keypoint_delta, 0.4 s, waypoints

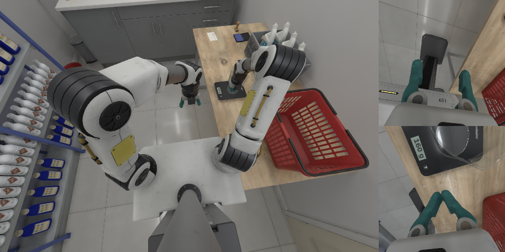R 274 644 523, 8 99 10, 99 -9 14, 0. L 3 522 339, 0 100 0, 99 0 15, 72. Camera 796, 0 92 39, 100 0 0

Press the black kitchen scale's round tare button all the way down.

R461571532514497523513494522 L500500500
